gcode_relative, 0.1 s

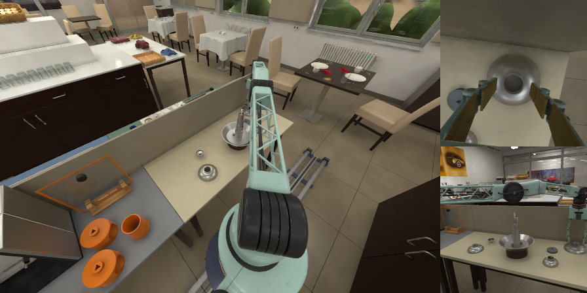R 718 -886 841, 0 0 -100, 0 -100 0, 84. Camera 37 156 1625, 48 -45 -76, -69 -73 0

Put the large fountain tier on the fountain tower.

G91 G1 X0.7 Y0.7 Z-6.8
